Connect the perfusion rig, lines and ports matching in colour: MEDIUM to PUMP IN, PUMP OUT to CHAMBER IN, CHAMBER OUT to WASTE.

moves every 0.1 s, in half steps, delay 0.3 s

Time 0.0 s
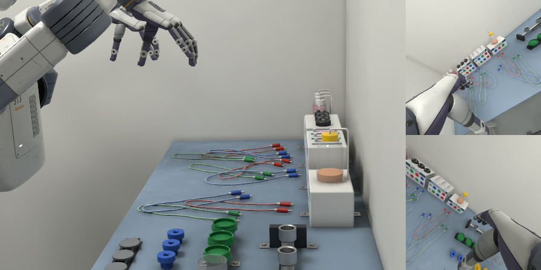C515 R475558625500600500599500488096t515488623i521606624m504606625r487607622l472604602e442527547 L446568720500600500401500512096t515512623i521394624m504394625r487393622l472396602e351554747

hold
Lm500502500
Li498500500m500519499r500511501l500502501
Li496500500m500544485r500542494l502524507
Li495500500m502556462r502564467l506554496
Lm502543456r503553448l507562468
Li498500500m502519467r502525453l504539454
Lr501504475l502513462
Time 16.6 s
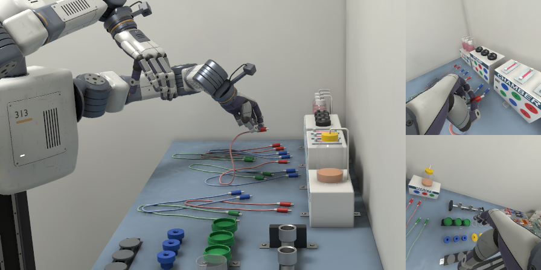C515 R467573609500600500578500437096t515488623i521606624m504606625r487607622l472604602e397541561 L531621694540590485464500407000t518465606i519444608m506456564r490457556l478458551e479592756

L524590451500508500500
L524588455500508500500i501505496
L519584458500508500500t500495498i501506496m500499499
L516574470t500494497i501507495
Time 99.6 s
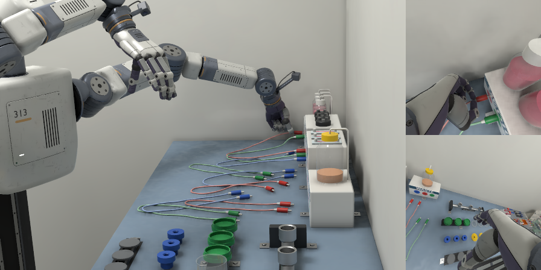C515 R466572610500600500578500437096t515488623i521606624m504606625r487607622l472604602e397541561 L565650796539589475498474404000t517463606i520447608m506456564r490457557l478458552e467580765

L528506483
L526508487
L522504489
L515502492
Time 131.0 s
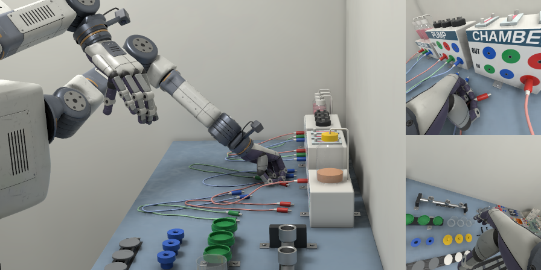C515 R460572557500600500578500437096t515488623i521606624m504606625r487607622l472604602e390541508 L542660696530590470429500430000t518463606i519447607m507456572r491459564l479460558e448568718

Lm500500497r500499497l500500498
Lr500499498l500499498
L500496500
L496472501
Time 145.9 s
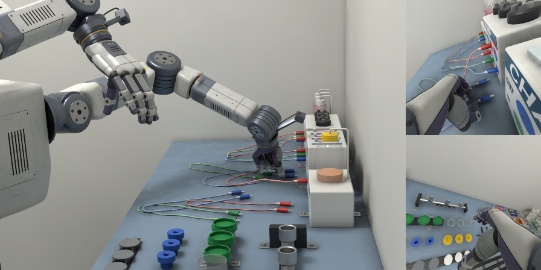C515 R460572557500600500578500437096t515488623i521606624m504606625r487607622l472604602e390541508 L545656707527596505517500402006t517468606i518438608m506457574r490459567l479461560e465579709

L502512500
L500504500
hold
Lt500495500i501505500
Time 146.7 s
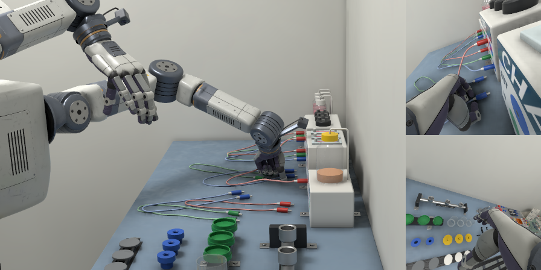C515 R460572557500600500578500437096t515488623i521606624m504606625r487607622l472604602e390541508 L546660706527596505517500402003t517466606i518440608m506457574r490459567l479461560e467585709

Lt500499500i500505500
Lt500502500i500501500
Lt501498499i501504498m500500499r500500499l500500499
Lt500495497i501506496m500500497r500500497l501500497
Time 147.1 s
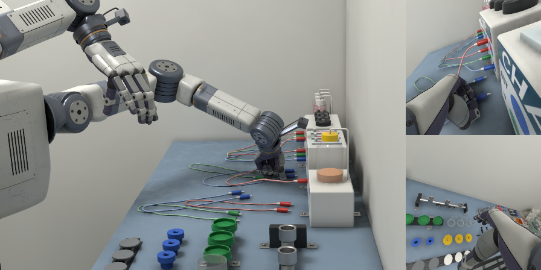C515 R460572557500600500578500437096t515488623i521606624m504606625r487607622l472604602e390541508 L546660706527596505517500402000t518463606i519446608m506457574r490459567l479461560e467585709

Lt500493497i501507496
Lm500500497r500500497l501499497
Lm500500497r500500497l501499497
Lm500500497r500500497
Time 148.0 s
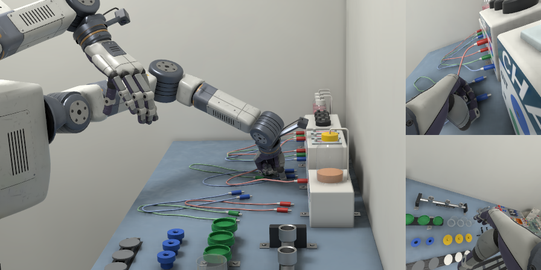C515 R460572557500600500578500437096t515488623i521606624m504606625r487607622l472604602e390541508 L546660706527596505517500402000t518463606i519448608m507457568r490460561l479460554e467584709

L484434498498502500500t501497499i501504499m500499498e486424498
L481428490492504499500t500498499i500503499m500499500r499499500e478414497
L482444464486510498500m500499501l500500501
L486466434480516496500t500497499m500500502r500499501l500500502
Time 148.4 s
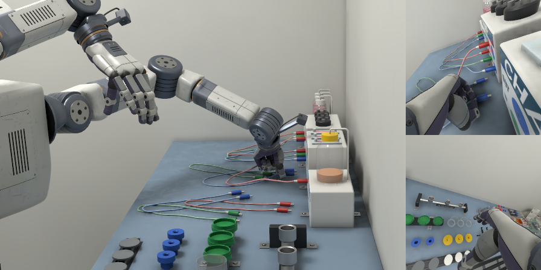C515 R460573557500600500578500437096t515488623i521606624m504606625r487607622l472604602e390541508 L545656706527596504517500402000t518463606i519448608m507457565r490459558l479459552e466580709

L490486420474518495500i501504498r500500501
L494500419472520495500r500500501
L500526436476518495500m500500501
L508546455484512496500
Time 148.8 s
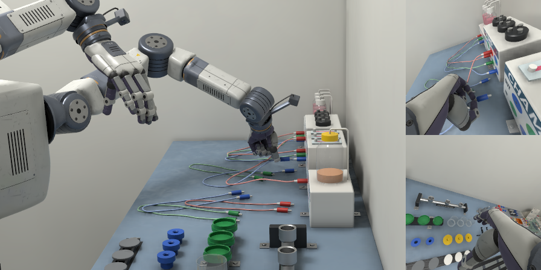C515 R460572557500600500578500437096t515488623i521606624m504606625r487607622l472604602e390541508 L542644699529596494510491401000t517464606i519448608m507456565r490458558l478459552e461566709

L521544474
L532528488496502500500
L523512497
L508504501500500500500
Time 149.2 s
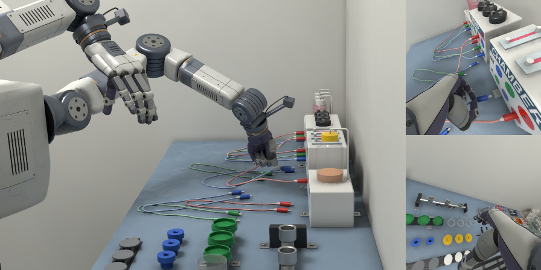C515 R460572557500600500578500437096t515488623i521606624m504606625r487607622l472604602e390541508 L542648684530592475498475403000t517464607i519448608m507456566r490458559l478459554e460568710

L500498500
hold
hold
hold
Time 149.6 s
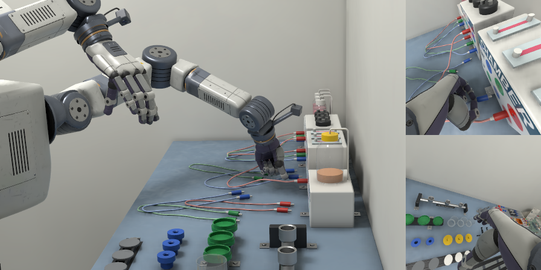C515 R460572557500600500578500437096t515488623i521606624m504606625r487607622l472604602e390541508 L546652682530592474497473404000t517464607i519448608m507456566r490458559l478459554e463575710

hold
hold
L507500505
L515500508
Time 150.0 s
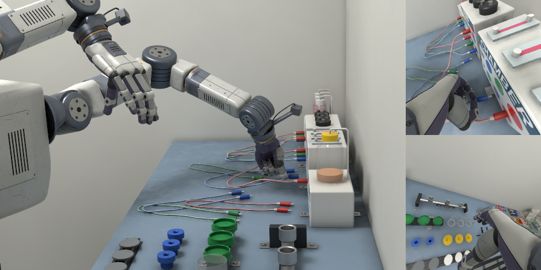C515 R460572557500600500578500437096t515488623i521606624m504606625r487607622l472604602e390541508 L546652682530592474497473404000t517464607i519448608m507456566r490458559l478459554e463575710

L513500506
L512500501
L516500498
L521500496
L516500498
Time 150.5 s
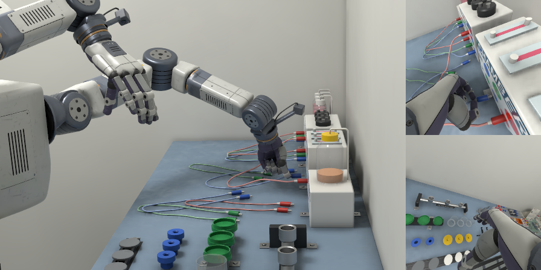C515 R460572557500600500578500437096t515488623i521606624m504606625r487607622l472604602e390541508 L548652683530592474497473404000t517464607i519448608m507456566r490458559l478459554e464576710

hold
Lt502495497i501504497
L504498499t502494497i501505497m500500499r500500499l500500499
L504498497t502493497i501506497m500499498r500499498
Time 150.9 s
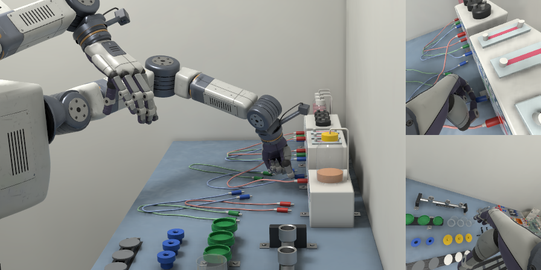C515 R460572557500600500578500437096t515488623i521606624m504606625r487607622l472604602e390541508 L551652683530592474497473404000t516464607i519448608m507456566r490458559l478459554e465582709

L509494491t502493496i501507496m500500497l500499498
L512488483m500499498r500499498
L518488486t502493496m500500498
L524492489
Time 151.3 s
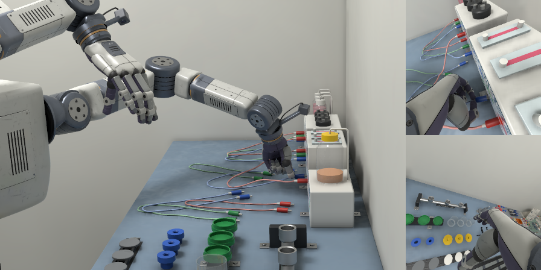C515 R460572557500600500578500437096t515488623i521606624m504606625r487607622l472604602e390541508 L551652683530592474497473404000t516463607i520448608m507456566r490458558l478459553e465582709

L527496493
L525500493
hold
L523496495
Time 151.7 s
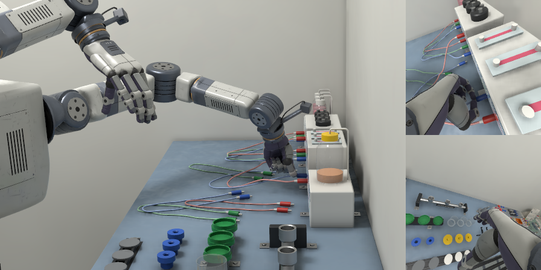C515 R459572557500600500578500437096t515488623i521606624m504606625r487607622l472604602e390541508 L552650681530592474498474404000t517463607i520447608m507455563r490457556l478458551e467586709

L517498496
L510498499
L504498500
L500500500
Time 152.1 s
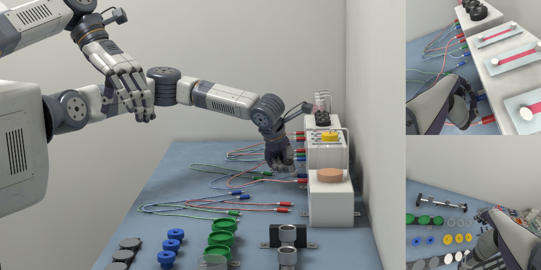C515 R459572558500600500578500437096t515488623i521606624m504606625r487607622l472604602e390541508 L552651682529592474498474404000t517462606i520447608m507455563r490457556l478458551e467588708

L500500500
hold
hold
Lt500496498i499505497
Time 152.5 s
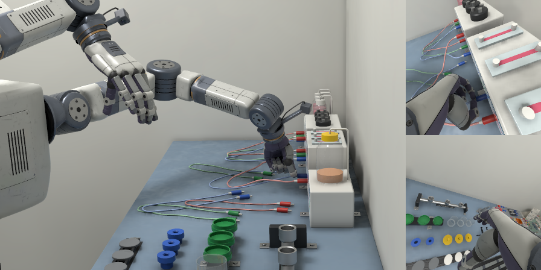C515 R460572557500600500578500437096t515488623i521606624m504606625r487607622l472604602e390541508 L552651682530592474497474404000t517462606i521447608m507455563r490457556l478458551e466583709

Lt500497499i499504498m500500501
Lt500499499i499502499m500501503r500501502l500500501
L500500500t501503499i500495499m500501506r500501504l501503503
Lt501505500i499491499m499500507r500501506l501502505
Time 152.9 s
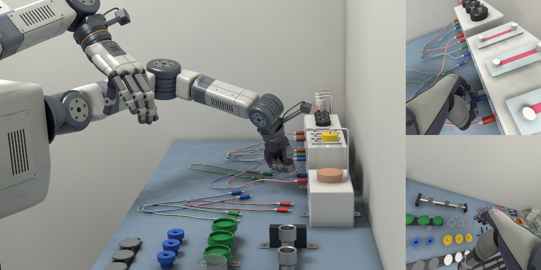C515 R460572557500600500578500437096t515488623i521606624m504606625r487607622l472604602e390541508 L552651682530592474497473404000t517462607i519448608m507455563r490457556l478458551e466583709

Lt501505500i499490500m500500505r500501504
Li499494500m500500502l500500502
L498496500m500500502r500500502l500500502
L490478501m500500504r500500502
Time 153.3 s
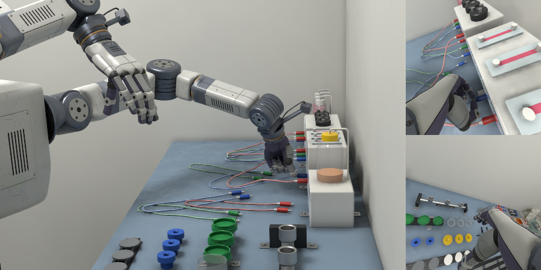C515 R460572557500600500578500437096t515488623i521606624m504606625r487607622l472604602e390541508 L552651682530592474497473404002t518466606i519442607m506456569r490458561l479461555e466584709

L479462507502500498500m500501503
L468460532508498497500m500500502r500500502l500500502
L463470558515496494500m500500501
L476486584521492491500r500501501e470426498
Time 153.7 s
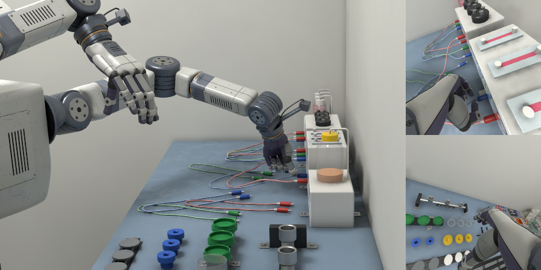C515 R460573557500600500578500437096t515488623i521606624m504606625r487607622l472604602e390541508 L551648682530592474497474404006t518468606i518438607m506456573r490459564l478461558e465581709

L492500598526492487500r500501501l501500501
L502518599526492489500
L505532589521492491500
L503554561515494494500
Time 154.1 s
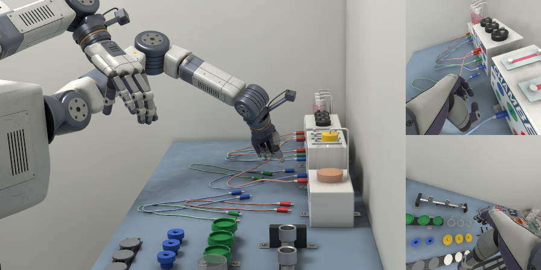C515 R460572557500600500578500437096t515488623i521606624m504606625r487607622l472604602e390541508 L545643696537592487500486401006t518468606i518438607m507457574r490459565l478461559e459565710

L502566536508498497500
L504548535504500499500
L507520543
L504502531i500501501
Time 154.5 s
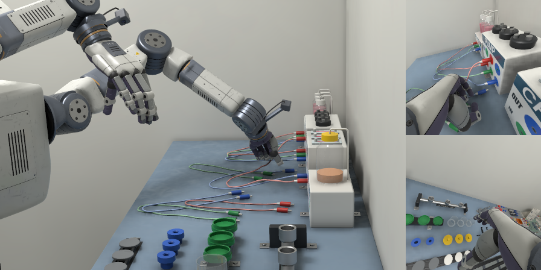C515 R460572557500600500578500437096t515488623i521606624m504606625r487607622l472604602e390541508 L546651712542591501504499400006t518468606i518438607m507457574r490460566l479461560e459564709

L501498512
hold
hold
hold
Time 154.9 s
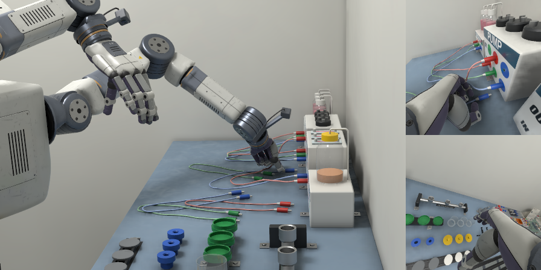C515 R460572557500600500578500437096t515488623i521606624m504606625r487607622l472604602e390541508 L547656719543590502504500400006t518468606i518438608m507457574r490460566l479461560e461567710

hold
L504508502500504500500i500500499
L507518505500508500500
L508522503i500499499
L506520503
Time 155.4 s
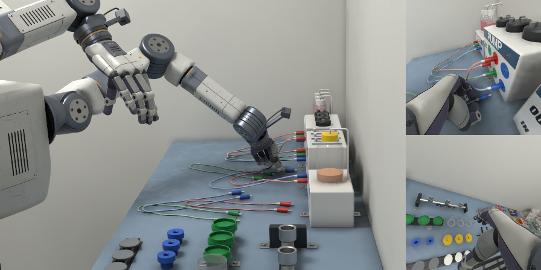C515 R460572557500600500578500437096t515488623i521606624m504606625r487607622l472604602e390541508 L547656719543590502504500400006t518468606i518439608m507457574r490460566l479461560e461567710

L504512500
L500506500
Li500500501
Lt499495500i500504501
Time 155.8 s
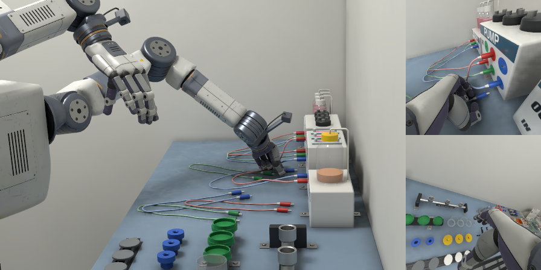C515 R460572557500600500578500437096t515488623i521606624m504606625r487607622l472604602e390541509 L548659720543590500500500400006t518468606i518438607m507457574r490460566l479461560e462570710

hold
Li500505500
Lt500498500i501505500
Li501505500
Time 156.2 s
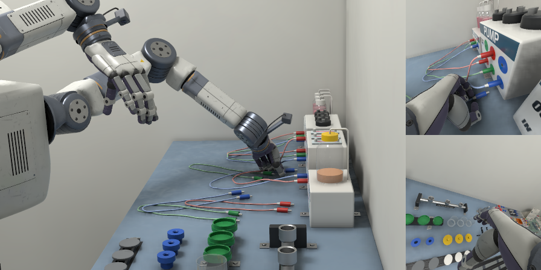C515 R460572557500600500578500437096t515488623i521606624m504606625r487607622l472604602e390541508 L549660720543590500500500400005t518468606i518438608m507457574r490460566l479461560e462570710

Lt500499500i501505500
Lt500504500i500505499
Lt500501500i500502499
Lt500497498i500504497m500500498r500500498l500500498
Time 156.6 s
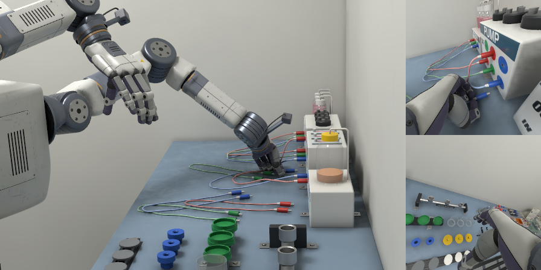C515 R460572557500600500578500437096t515488623i521606624m504606625r487607622l472604602e390541508 L548660720543590500500500400000t518463606i519444608m507457574r490460566l479461560e462570710

Lt500493497i501505497m500500497r500500497
Lm500500497l501500497
Lm500500497r500500497
Lt500497499i500503499m500500497r500500497l501500497
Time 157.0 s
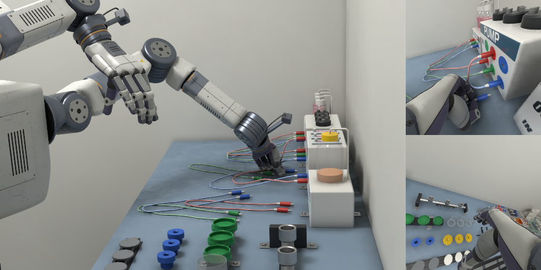C515 R460572557500600500578500437096t515488623i521606624m504606625r487607622l472604602e390541509 L548660720543590500500500400000t518464606i519447608m507457574r490460566l479461560e462570710

Lm500500497
Lt500496499m500500497r500499497l500500498
L500500498l500499499
L497492492
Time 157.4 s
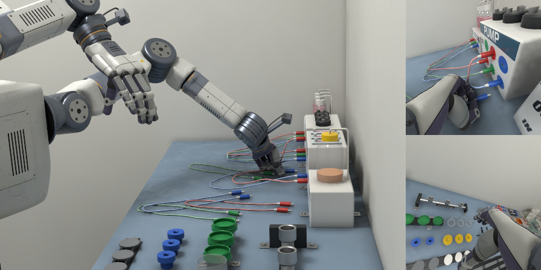C515 R460572557500600500578500437096t515488623i521606624m504606625r487607622l472604602e390541509 L548660720543590500500500400000t518463606i519448607m507456570r490460562l479461556e462570710

L492480481
L485466472i501504498l500500499
L480454469i501503498m500500499
L483434478
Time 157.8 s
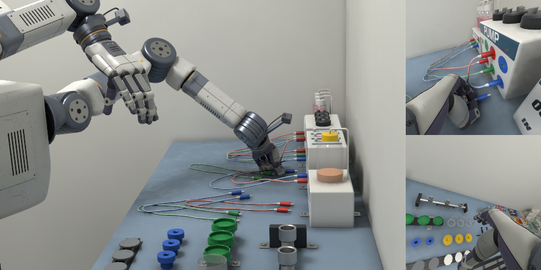C515 R460572557500600500578500437096t515488623i521606624m504606625r487607622l472604602e390541508 L548659719542591500500500400000t517463606i519448608m507456567r490459559l479460554e461570710

L489414493e473438493
L493406505502502502500
L496416516503502504500
L508462535507504509500m500500501
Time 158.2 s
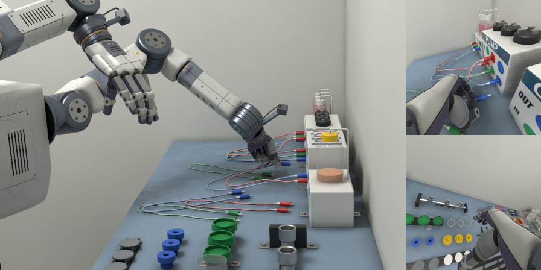C515 R460572557500600500578500437096t515488623i521606624m504606625r487607622l472604602e390541509 L545650714543590500500500400000t517463606i519447608m507456566r490459559l479460553e458562709

L522506553509504511500t500497499
L532530538507502509500
L535522512
L522510501
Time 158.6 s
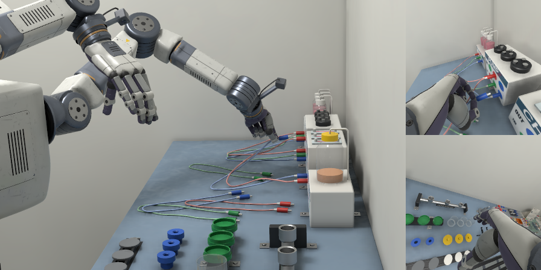C515 R460572557500600500578500437096t515488623i521606624m504606625r487607622l472604602e390541508 L544634717540592502499503400000t517463606i519447608m507456566r490459559l479460553e453553708

hold
hold
L500500498500502500500
hold
